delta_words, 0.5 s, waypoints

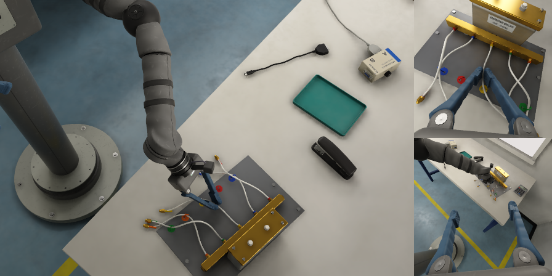R -428 766 478, 79 61 -5, 16 -28 -95, 124. L 53 1101 382, 55 75 -35, -54 0 -84, 2. Camera 1133, 3 88 47, 100 -3 0

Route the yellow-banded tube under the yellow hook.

R right 0 L right 4 up 17 away 6 cw 3 tipleft 2 open 18
